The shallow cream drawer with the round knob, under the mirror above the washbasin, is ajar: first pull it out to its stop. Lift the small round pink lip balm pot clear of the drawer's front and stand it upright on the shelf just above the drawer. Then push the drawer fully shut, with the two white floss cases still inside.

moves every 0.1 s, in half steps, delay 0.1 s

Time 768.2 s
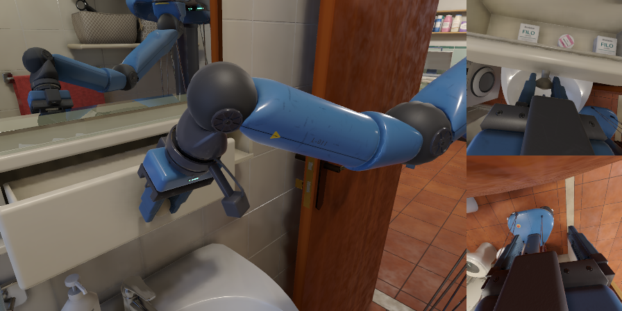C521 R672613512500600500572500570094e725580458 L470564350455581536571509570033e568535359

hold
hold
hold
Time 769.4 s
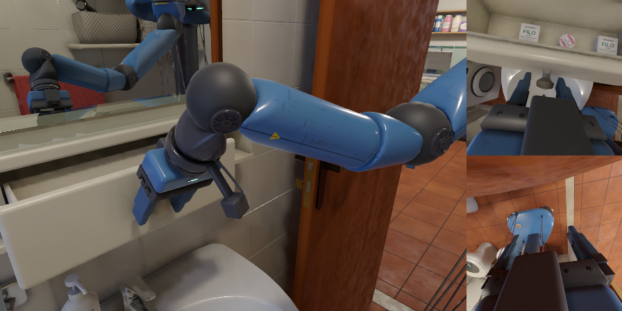C521 R672613512500600500572500570094e725580458 L469564350455581536571509570052e568535359

L513466488499498496500
L519460486496500495500
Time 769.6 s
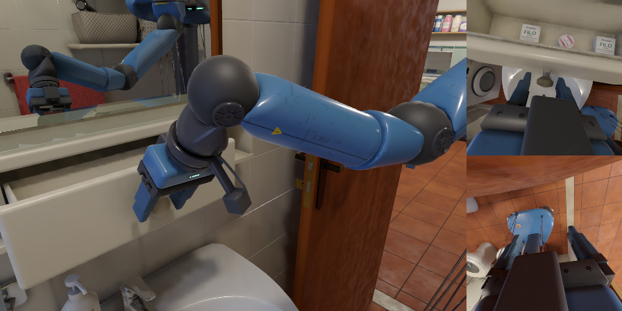C521 R672613512500600500572500570094e725580458 L470561349455582536571509570052e568534358

L512456492494502495500
L501454502494500494500
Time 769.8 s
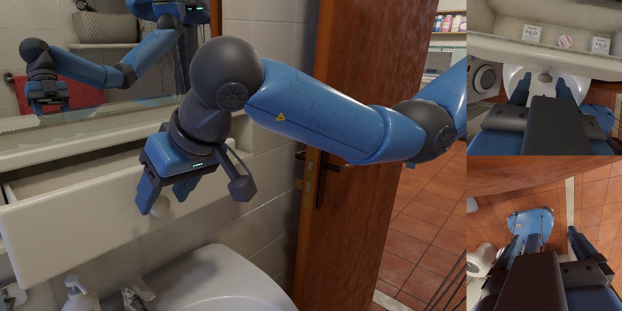C521 R672613512500600500572500570094e725580458 L472557348456583534571508570052e568533357

L493450512493500492500
L491446517493500492500
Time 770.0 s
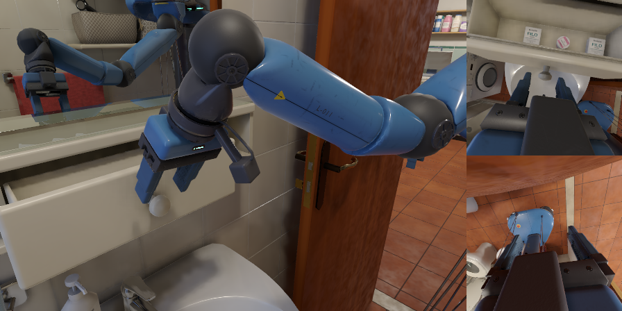C521 R672613512500600500572500570094e725580458 L472552348458585533571508570052e566530357

L485452527493500492500
L482462537491500492500
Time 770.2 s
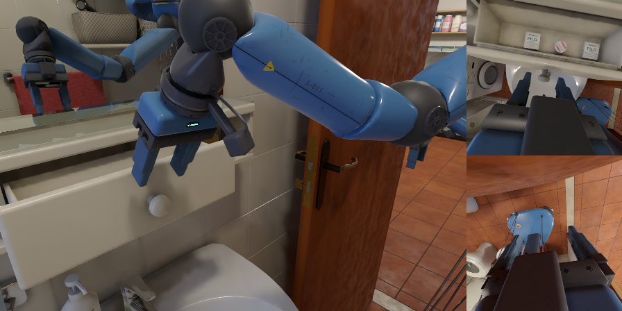C521 R672613512500600500572500570094e725580458 L471545350461587530571508570052e562523359

L474474546489500493500
L469484549489498493500
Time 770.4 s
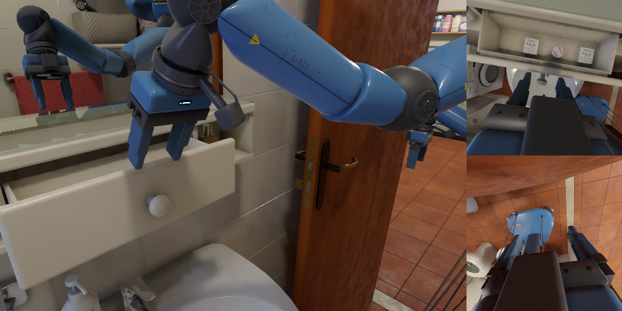C521 R672613512500600500572500570094e725580458 L469542354463589528572508569052e560521361

L470496545492498494500
L476508537492498494500
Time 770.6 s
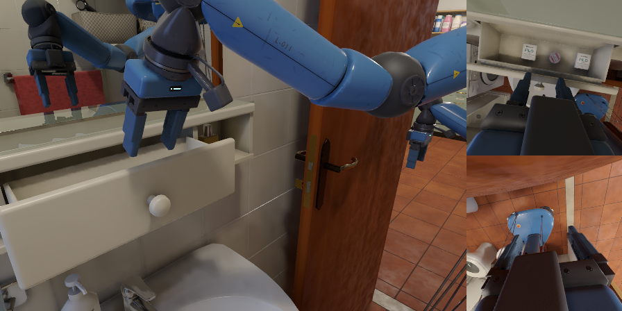C521 R672613512500600500572500570094e725580458 L466540359466591524572509569052e557516365

L484522528490498495500
L489534524490498495500
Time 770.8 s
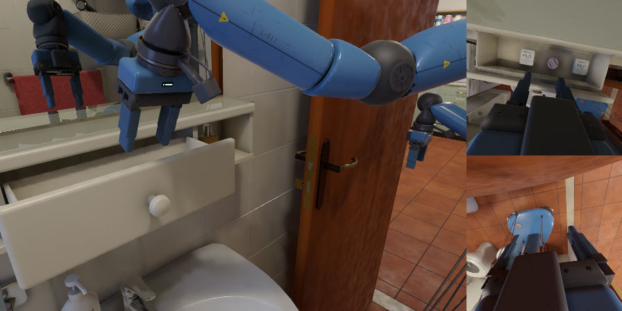C521 R672613512500600500572500570094e725580458 L463541363468592521571509570052e555513368

L488532522493498496500
L487522521495500497500
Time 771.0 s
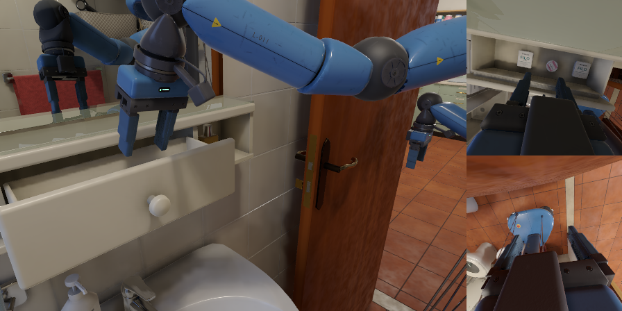C521 R672613512500600500572500570094e725580458 L461546367471594516571510570052e554511372

L489516518495500497500
L490514516
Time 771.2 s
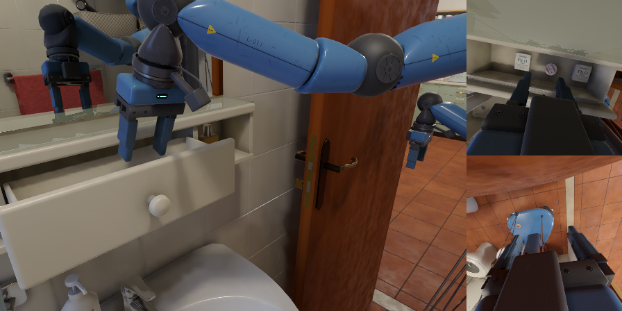C521 R672613512500600500572500570094e725580458 L460547368471595515571511570052e554510373

L493508511498498499500
L495504506
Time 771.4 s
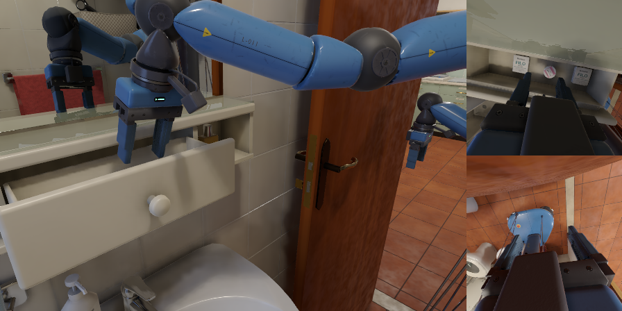C521 R672613512500600500572500570094e725580458 L459549371472595513571511570052e553508375

L499502502
hold
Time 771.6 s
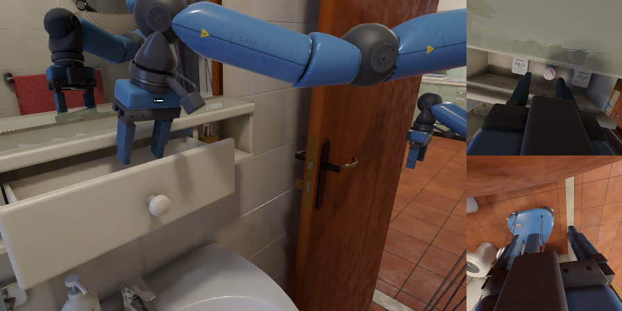C521 R672613512500600500572500570094e725580458 L458550371472595513570511570052e552507375

hold
L502512501499498498500
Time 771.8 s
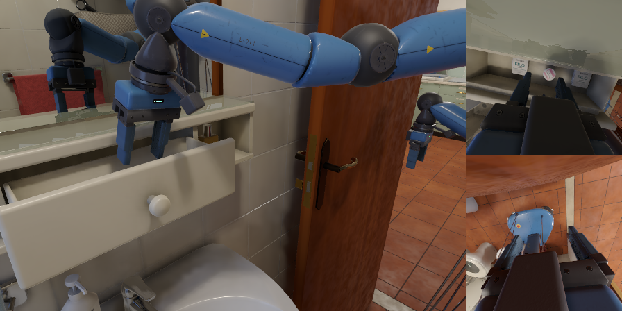C521 R672613512500600500572500570094e725580458 L458550371472595513570511570052e552507375

L506528505497494497500
L509540508496492495500
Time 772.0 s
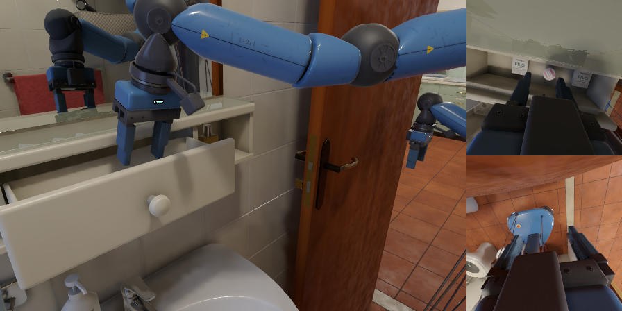C521 R672613512500600500572500570094e725580458 L459552371473596512570511571052e553509376

L509548508496490495500
L506544505497492497500
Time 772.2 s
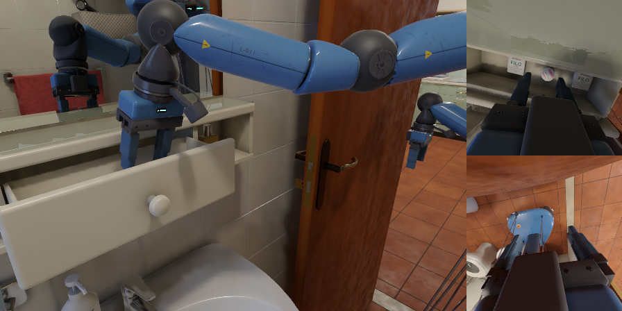C521 R672613512500600500572500570094e725580458 L460557372475596510567511573052e553512377

L503538503497494497500
L500532500
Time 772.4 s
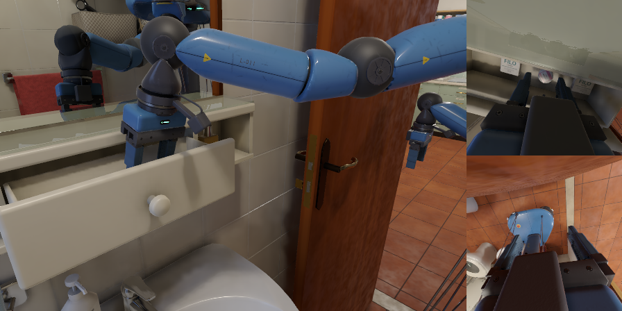C521 R672613512500600500572500570094e725580458 L460562373476597508565511575052e553513378

L498526501
L498520501
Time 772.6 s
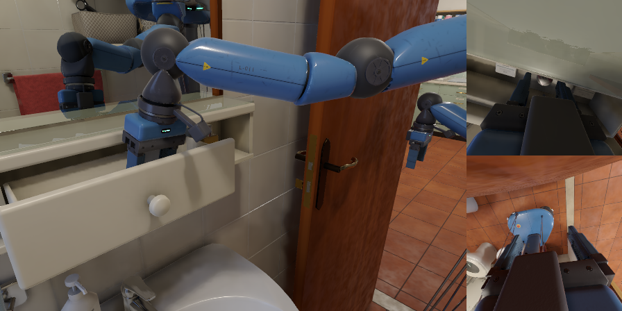C521 R672613512500600500572500570094e725580458 L460564373476597507565511575052e553512378

L498512501
L500506500
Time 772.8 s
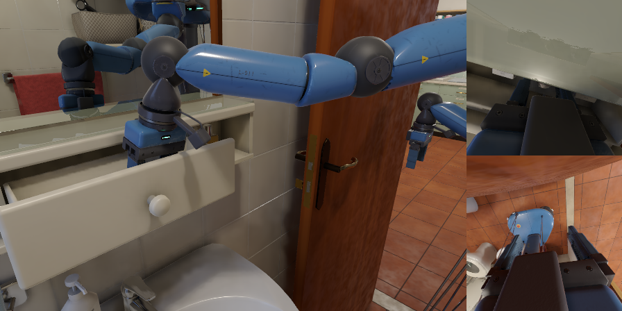C521 R672613512500600500572500570094e725580458 L460567373476597507565511575052e553512378

hold
L500500500
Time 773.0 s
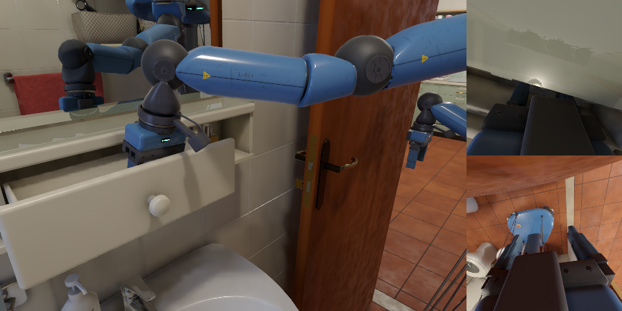C521 R672613512500600500572500570094e725580458 L460568373476597507565511575052e553512378

L500500500500500500460
L500498500500500500460
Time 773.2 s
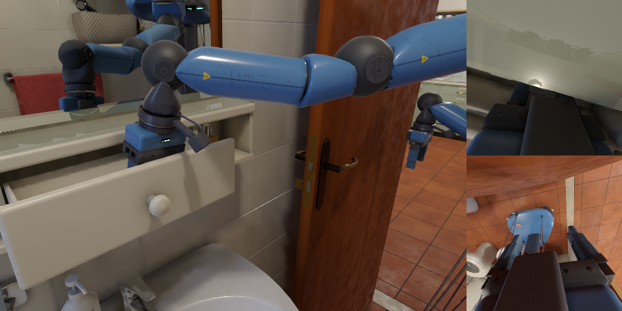C521 R672613512500600500572500570094e725580458 L460568373476597507565511575052e553511378

L500498500500500500460
hold
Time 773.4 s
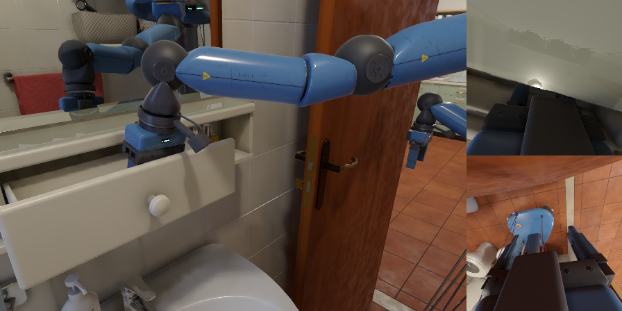C521 R672613512500600500572500570094e725580458 L460568373476597507565511575052e553511378

L502500499500500500460
L502500499500500500490
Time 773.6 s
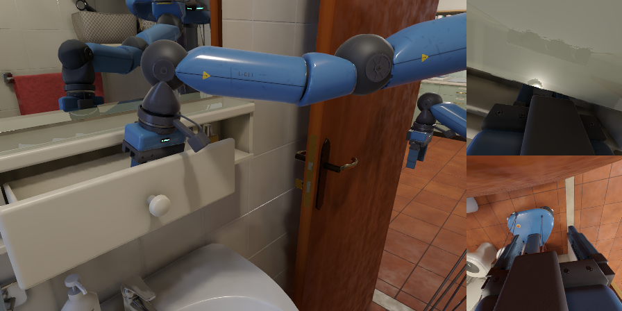C521 R672613512500600500572500570094e725580458 L460568373476597507565511575037e553511378

L500500500500500500490
L500500500500500500490
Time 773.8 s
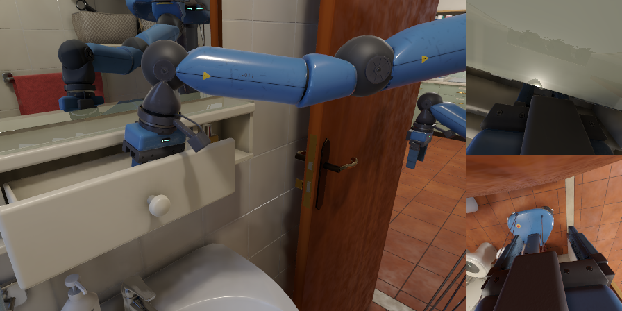C521 R672613512500600500572500570094e725580458 L460568373476597507565511575036e553512378

hold
hold
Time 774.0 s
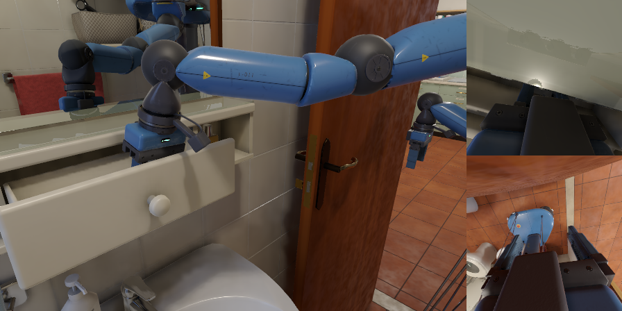C521 R672613512500600500572500570094e725580458 L460568373476597507565511575036e553511378

hold
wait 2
L502490499
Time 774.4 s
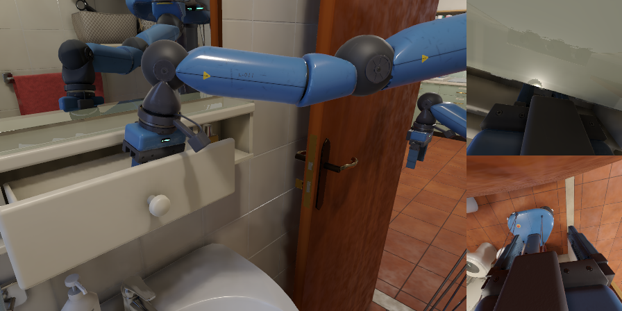C521 R672613512500600500572500570094e725580458 L460568373476597507565511575036e553512378

L504476501
L509460501
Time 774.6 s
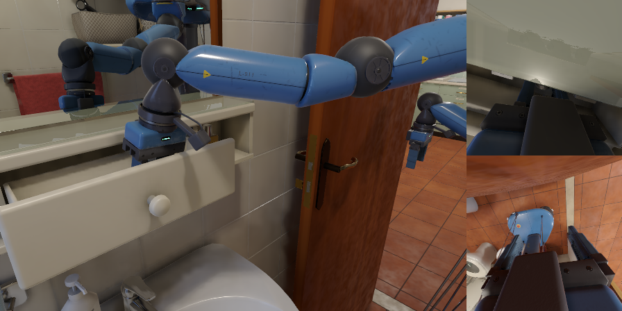C521 R672613512500600500572500570094e725580458 L460566373476597507565511575036e553512378

L514446504501500498500
L520434511
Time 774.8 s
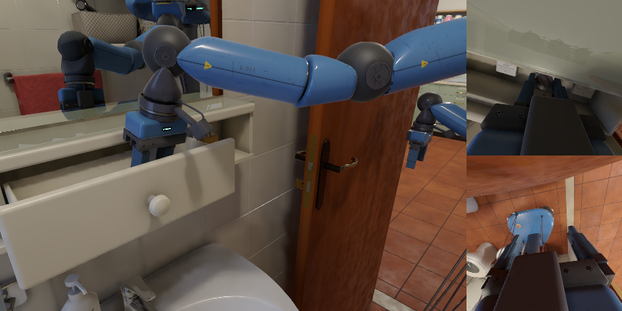C521 R672613512500600500572500570094e725580458 L461561373476597507565511575036e554514378

L524424518501500498500
L526424523503500495500
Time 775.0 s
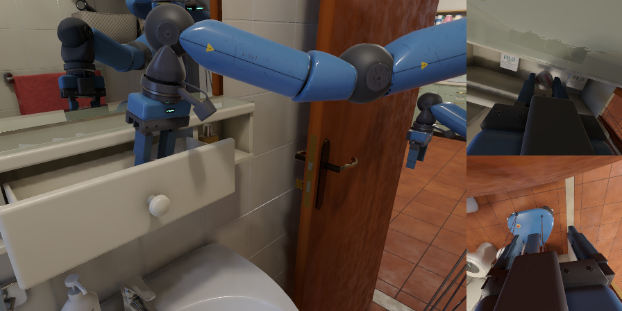C521 R672613512500600500572500570094e725580458 L464551375477597507565509576036e554515379

L523424528503500495500
L519428534503500495500
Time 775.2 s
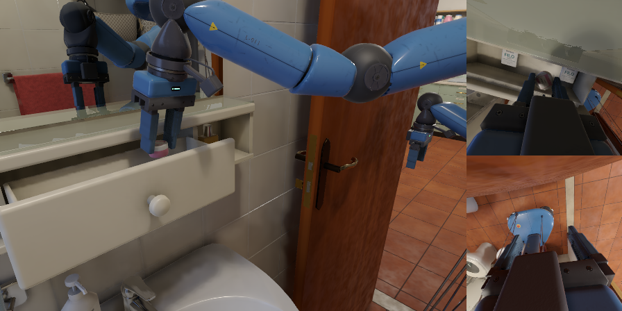C521 R672613512500600500572500570094e725580458 L466543378479597509565508576036e553514380

L516434537503500495500
L509446541
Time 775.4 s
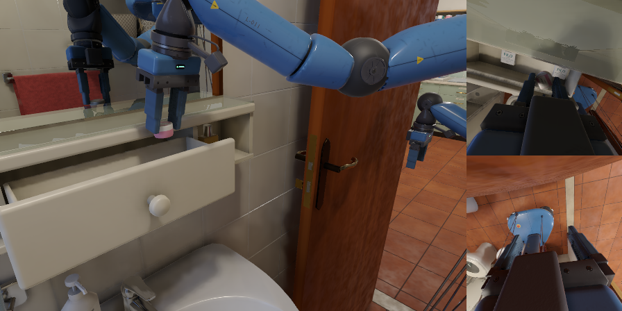C521 R672613512500600500572500570094e725580458 L468536382480598509565506576036e552511382

L500460548503500497500
L492476555
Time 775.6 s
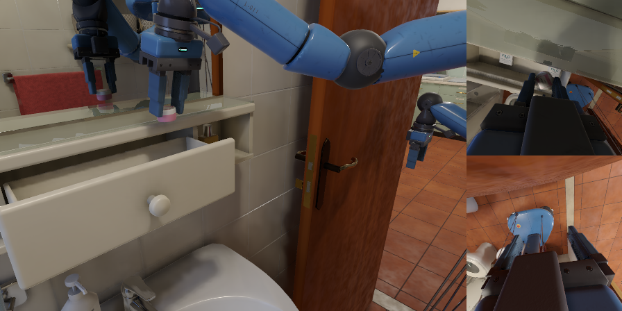C521 R672613512500600500572500570094e725580458 L468531387481598510565504576036e552507385

L485490561504500499500
L482498558
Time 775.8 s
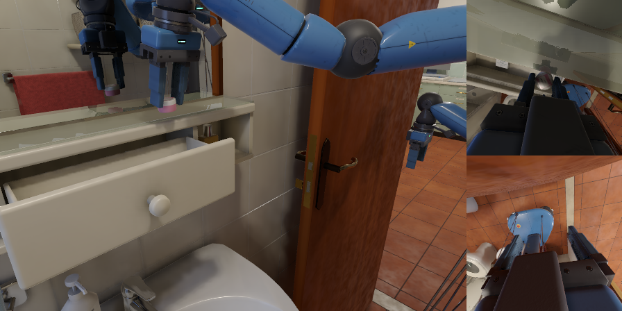C521 R672613512500600500572500570094e725580458 L467530392482598511565503576036e551505386

L480502550502500501500
L483508539502500501500
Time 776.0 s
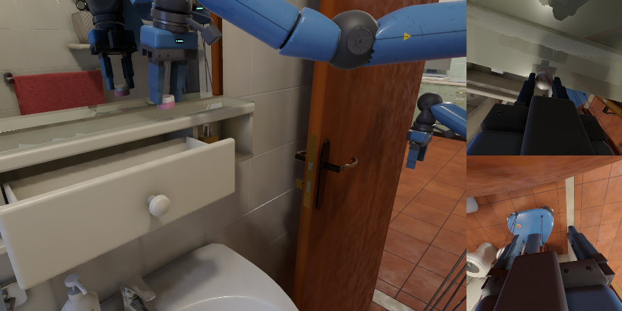C521 R672613512500600500572500570094e725580458 L464530400482598512565502576036e550500391

L489510531
L493512519502500501500
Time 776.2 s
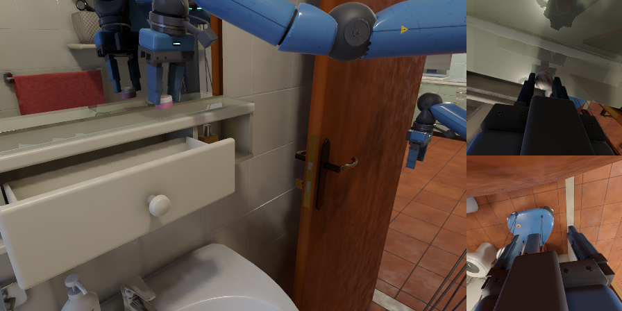C521 R672613512500600500572500570094e725580458 L463532403482598513565502576036e550498393

L496514507
L499514502
